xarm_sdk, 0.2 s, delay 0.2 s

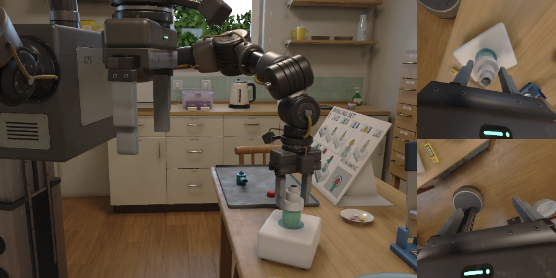R 388 -417 360, 0 0 -100, 0 -100 0, 110. L 595 -11 129, 0 0 -100, 84 54 0, 58. Base. Camera 525 -812 442, -16 96 -21, 99 16 1
right.set_servo_cartesian([388.5, -416.8, 360.2, -179.9, 0.0, 0.0])
right.set_gripper_position(850)
left.set_servo_cartesian([594.9, -10.8, 129.0, -179.8, 0.1, 122.8])
left.set_gripper_position(445)
base.move(0.0, 0.0, 0.0)

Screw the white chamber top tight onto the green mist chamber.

right.set_servo_cartesian([388.3, -416.8, 360.3, -180.0, 0.0, 0.0])
left.set_servo_cartesian([593.8, -12.6, 129.5, -179.9, 0.0, 176.3])
